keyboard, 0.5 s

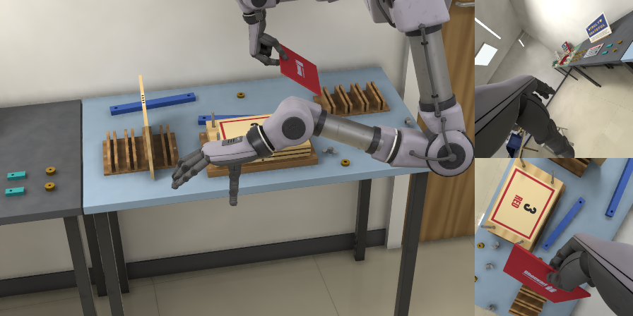R 95 1073 1939, 81 59 -4, -59 81 -4, 0, tips 15 39 124, 21 53 126, 5 53 125, -12 43 56, -28 40 51. L -90 954 1205, -39 89 -26, 92 36 -15, 96, tips 15 12 123, 26 -105 124, 5 -106 125, -16 -106 122, -40 -102 103. Base. Camera 1264, -2 59 81, 100 3 0

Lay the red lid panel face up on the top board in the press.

R> a28 f14 s35 k4 e33 l14
